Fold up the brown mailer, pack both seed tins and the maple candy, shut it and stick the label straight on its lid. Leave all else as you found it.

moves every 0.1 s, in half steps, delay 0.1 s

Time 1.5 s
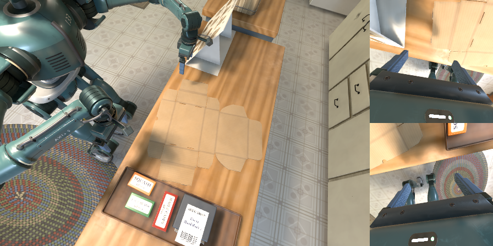C562 R451658320500600501466501406110e394613273 L514665418500600500466500406110e476619482

hold
B505499501
B517495503
B532490505
B545486507
B552484508
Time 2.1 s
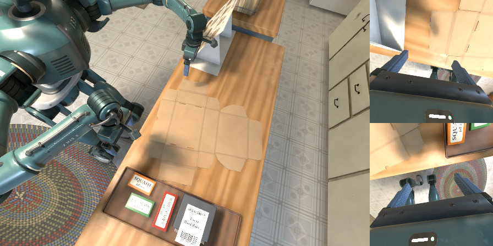C562 R459658316500600501467501406110e400613269 L521664414500600500467500406110e481619479

B550484508
B542487507
B529491505
hold
hold
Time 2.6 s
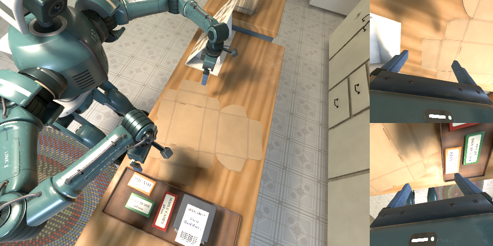C562 R479658304500600501469501405110e423613255 L539665404499600500469500405110e498619467

hold
hold
hold
hold
hold
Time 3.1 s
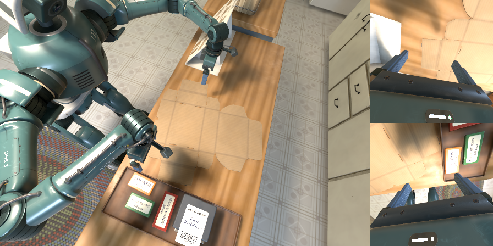C562 R478658305500600501469501405110e423613255 L538665404500600500469500405110e498619467

R536518530512498491494 L451516472500532500494
R574536559523498483481 L401532443500566500481
R590546572528498479500 L379540430499582502500
R589544570527498477479 L382538432499582502477
R586542568526498478500 L385538436499582502500e514514464
